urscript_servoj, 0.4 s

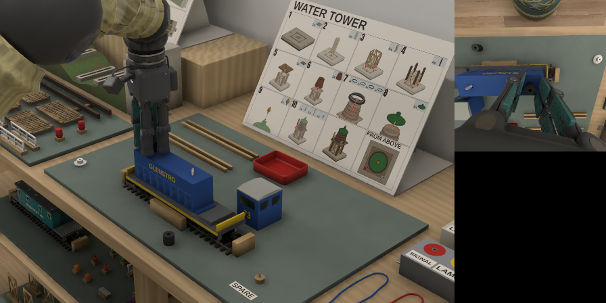R joints 132 4 60 92 -45 -69 63, 663 187 124, -1 0 -100, -8 100 0, 28. Torso joints 439. Camera 393 -1005 734, 29 84 -46, 94 -33 -1
servoj([2.3112, 0.0689, 1.0416, 1.6127, -0.7829, -1.2059, 1.1052])
rq_move(191)
set_torso([0.439])

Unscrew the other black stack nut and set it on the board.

servoj([2.4430, -0.0193, 0.8770, 1.6167, -0.5791, -1.0969, 1.8443])
